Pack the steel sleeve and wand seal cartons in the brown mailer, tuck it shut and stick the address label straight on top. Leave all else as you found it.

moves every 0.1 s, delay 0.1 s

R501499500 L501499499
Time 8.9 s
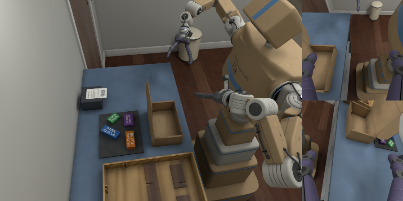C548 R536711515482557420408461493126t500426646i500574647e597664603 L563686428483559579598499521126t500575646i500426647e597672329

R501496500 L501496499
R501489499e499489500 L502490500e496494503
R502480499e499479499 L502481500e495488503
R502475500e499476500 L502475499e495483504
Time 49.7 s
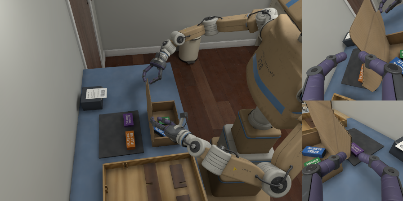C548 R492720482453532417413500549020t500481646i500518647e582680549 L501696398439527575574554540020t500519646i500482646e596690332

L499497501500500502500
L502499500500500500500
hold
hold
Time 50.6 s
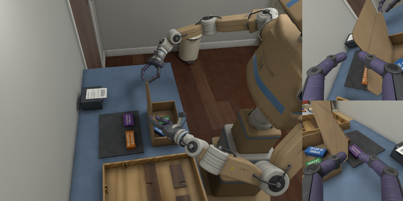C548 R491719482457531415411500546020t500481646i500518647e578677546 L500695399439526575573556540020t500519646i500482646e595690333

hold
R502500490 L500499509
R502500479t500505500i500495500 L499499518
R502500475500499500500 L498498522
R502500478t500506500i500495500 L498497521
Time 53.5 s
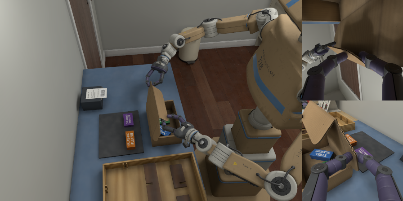C548 R495720472457531415411500545000t500493645i500509647e580680546 L514714414439526575423505436017t500518646i500485646e602691327

R495497499 L498483500523490471500t500505500i500493501
R496497499 L497483500523490472500t500506501i500491502
R496498500 L495483499524489470500i500492501
R497498500 L494485499524489470500t500502500i500494501
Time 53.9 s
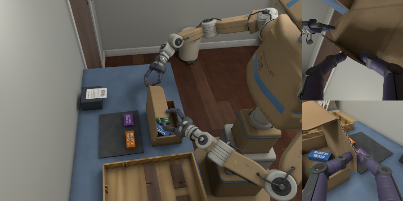C548 R493719472457531415411500545000t500493645i500508646e578680543 L512709414439526575442550436026t500522646i500480646e601691328

R498498500 L494486500523490471500
R499498500 L495488500522491473500i500499500
R500498500 L496490500519492477500i500502500
L498494497515494482500
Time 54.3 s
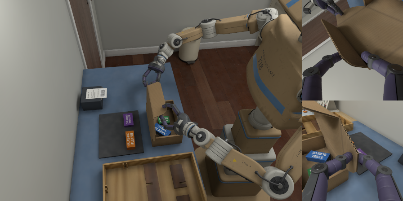C548 R491719472457531415411500545000t500493645i500508646e577679541 L509703413439526575484588456033t500524646i500475647e599692331

R501498499 L503497486508497490500
L507498473504498496500t500495500i500506499
L510499464502499498500
L509499463504498496500i500505500
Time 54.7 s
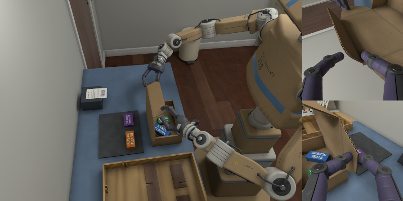C548 R491719472457531415411500545000t500493645i500508646e577679541 L510702406438526575498594466026t500521646i500479647e603691326

L506501470509496488500t500497499i500506499e511493486
L503503480516493480500t500500501i500500501e506498494
L501504484521489473500t500500501i500499500e505502498
L502505484524488469500
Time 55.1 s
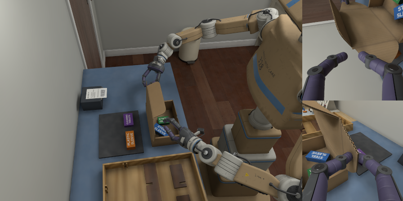C548 R491719472457531415411500545000t500493645i500508646e576679541 L512704394438526574520596483019t500519646i500483647e608690322

L502506482526487468500
L501506482527487468500
L499508484527487467500t500500499
L495511487526487466500
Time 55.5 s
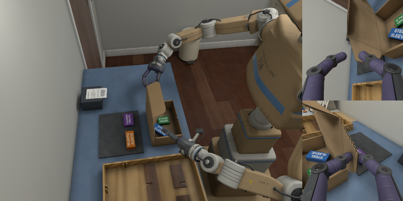C548 R491719472457531415411500545000t500493645i500508646e576679541 L512706387437527573557580519021t500519647i500482646e610692321

L489515492525487468500
L484519497525487469500
L485518499522489473500
L488515499517491478500
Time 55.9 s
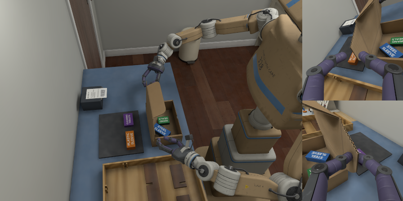C548 R491719472457531415411500545000t500493645i500508646e576679541 L507714383437529572578527557021t500519646i500482646e606695328

L492510499512493484500
L495506500508496490500
L498502501504498495500
hold
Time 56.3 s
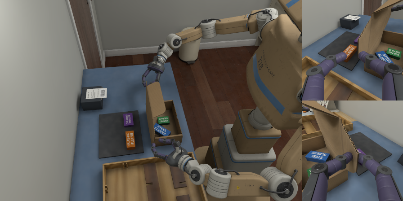C548 R491719472457531415411500545000t500493645i500508646e577679541 L503719383437530572576500566021t500519646i500482646e602696331

hold
L502498500
hold
hold
R502498501 L502498501
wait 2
R502498501
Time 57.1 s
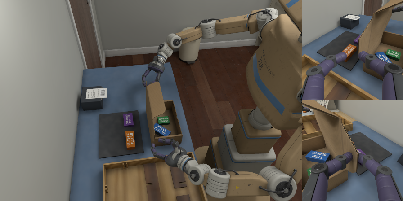C548 R491719472457531415411500545000t500493645i500508646e577679541 L503719383437531572575500566021t500519646i500482646e602696331

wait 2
L500498508500499500500
L499499515
L499500518500499500500
L499500518t500496500i500505500
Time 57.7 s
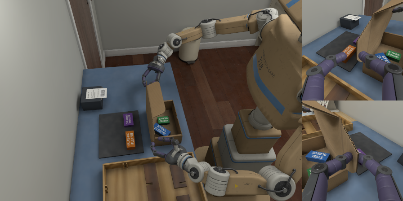C548 R491719472457531415411500545000t500493645i500508646e577679541 L502719386437531571575500566021t500519646i500482646e602697332

L499499517500499500500
L499499515t500496500
L500498509500499500500t500496500i500505500
R503498500500501500500 L503498505t500496500i500505500
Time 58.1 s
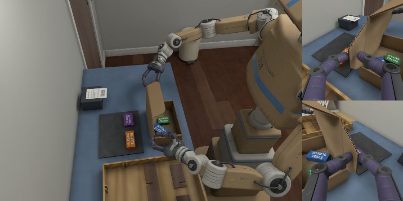C548 R491719472457531415411500545000t500493645i500508646e577679541 L501719393436531570574500567012t500514646i500486647e601699336

R509498499500505500500 L509499503500496500500t500496500i500505500
R516498497500509500500 L515500505500492500500t500496501i500500499
R522499495500512500500e523517524 L520499510500489501500t500496501i500499500
R524499492500513500500t500511495i500480490 L523499515500486501500t500495500
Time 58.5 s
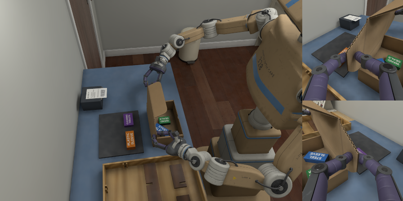C548 R494719471450532419415500552000t500493645i500509647e584684549 L505720395431531565568500573005t500509646i500488647e609705337

R524500487499515501500 L521500520500484500500t500498499i500508498
R523501483499518501500 L519501524500482500500t500496497i500517493e526525526
R522503480499519500500 L516503526500481501500t500493495i500524489e525526537
R520504478500518500500 L515504527500481501500t500492495e523526546
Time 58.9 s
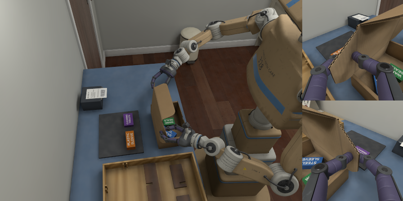C548 R503720467432531433430500571000t500494645i500509647e592692552 L512720402417531547549500587000t500505644i500488647e621715346

R518507479500513500500 L513508526500486500500t500494497i500521491
R515509483500508500500 L511512522500491499500i500520491
R513511489500504500500 L509515515t500495498
R513514493 L510518511t500497499
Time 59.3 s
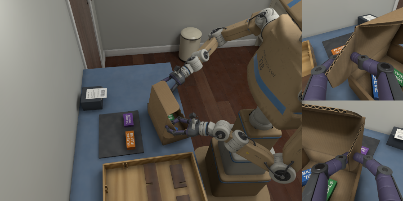C548 R509722461422531446443500582000t500492646i500508646e596700547 L517722410410530531533500594000t500502642i500488647e627721359

R514517495t500513493i500481491 L511521508499500499500t500495498
R513518496 L510523505
R512518498500497500500 L509525501
R512519500 L509528497
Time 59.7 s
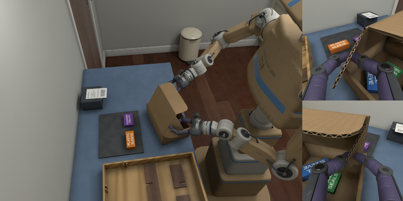C548 R514728462421531448445500583001t500492646i500510646e600703548 L522726412409529531533500595000t500504643i500488647e633723360

R510519501 L508530495
R508519500501496499500e504500503 L507531494500501497500
R507515498e501499502 L507526497
Re500499501
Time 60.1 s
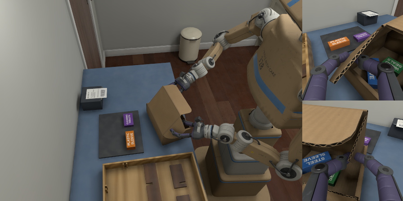C548 R516734464422530446443501582000t500494645i500510646e602704549 L523731410409527532533501594001t500504643i500487647e635722358

R505508497 L509519501499501495500
hold
hold
R501499500501497500500 L502506497500502498500
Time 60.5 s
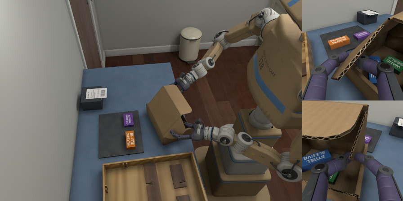C548 R516734464422530445443501582000t500494645i500510646e602704549 L523732410409527532533501594001t500504643i500486648e635722358

R497491502500496500500 L497496494500503499500
R495487502500494500500 L494493493500504499500
R493485500501492500500 L493492494500505499500
R492485501501492500500 L493493496500506499500
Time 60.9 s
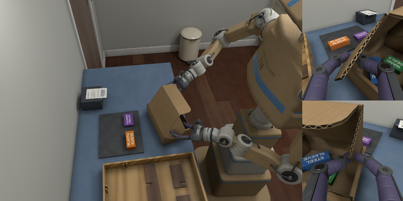C548 R515731465425530441438501579000t500494645i500509646e600700552 L522730408411528536538501593000t500505644i500489647e632721353

R491484502501491500500 L492493496500507499500
R489485505501489500500 L491492496500507499500
R488487507500487500500 L490493496500508498500t500491496i500518492
R489490508500487500500 L488495495500509499500
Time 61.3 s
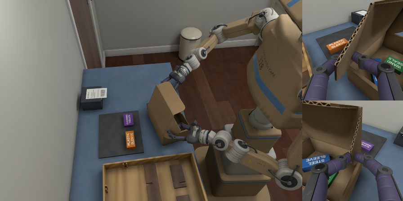C548 R511726466432531433430500571000t500494645i500509646e596694554 L518728407415529543545501589000t500505644i500490647e627718348

R492492508500490500500 L486496494500509499500
R496494506 L485497493500509499500
R500497502500501500500 L485498494500509500500
R503498498500505500500 L486498494500509500500
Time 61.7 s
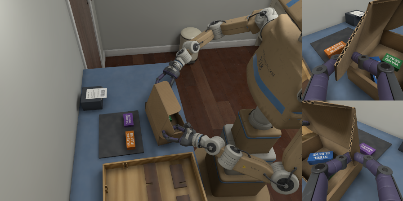C548 R507723469442531425421500561000t500494645i500508646e592689555 L512727405421531553556500583000t500505644i500490647e618713343

R504499496500507500500 L486498495500508500500
R505499496500507500500 L488499496500507500500
R504500497500506501500t500510496i500480490e501504498 L491500497500505500500
R503501498500504501500 L495501498500504500500
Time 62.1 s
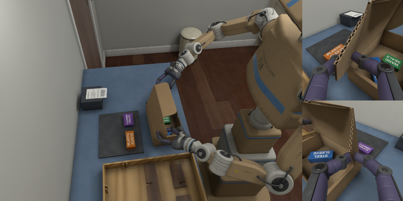C548 R508723468435531431427500568000t500494645i500508646e594692555 L506727403429531563566500575000t500505644i500490647e609707341

R502501499 L498501499t500493497i500513494
R502500499500501500500 L499500499t500498499i500505498
Lt500501500i500499500
Lt500503500i500497500
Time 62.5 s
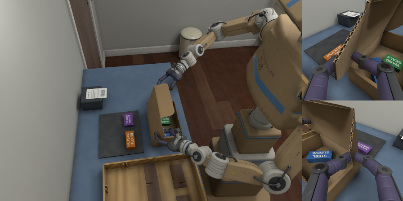C548 R508724467433531433429500571000t500493646i500508646e594692555 L504728402430531565568500573000t500505644i500489647e607707341

Lt500505500i500496500
Lt500511501i500493499
Lt500510501
Lt500507501i500497499
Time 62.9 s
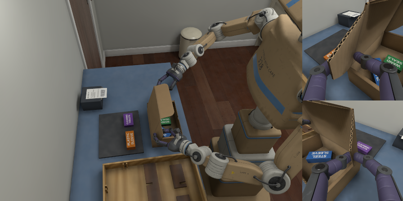C548 R508724467433531433429500571000t500493646i500508646e594692555 L504728402430531565568500573010t500511644i500485647e607707341

Lt500503501
Li500501500
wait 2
L504494494
L507489488
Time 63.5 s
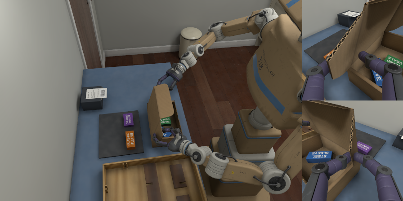C548 R508724467433531433429500571000t500493646i500508646e594692555 L504728402430531565568500573020t500519646i500482646e607706340

L509487485500499500500
L508487485
L507488487501499500500e504494488
L506489488
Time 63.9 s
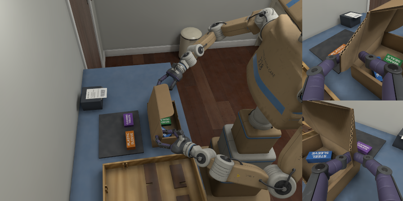C548 R508724467433531433429500571000t500493646i500508646e594692555 L507724397430531564567500574020t500519646i500482646e610706336

R501499500 L505493493
hold
L501498500
L501498500t500495500i500504500
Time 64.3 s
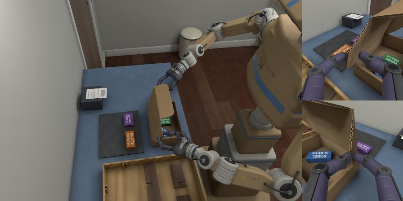C548 R508724467433531433429500571000t500493646i500508646e594692555 L508721393429531564567500574020t500519646i500482646e611704333

hold
Lt500495500i500504500
Lt500495500i500504500
Lt500495500i500504500
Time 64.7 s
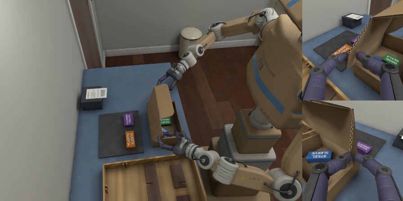C548 R508724467433531433429500571000t500493646i500508646e594692555 L509721393429531564567500574010t500512646i500486646e612704333

Lt500495500i500505500
Lt500495500i500505500
Lt500499500i500501500
Lt500496497i500508496
Lt500491495i500516492
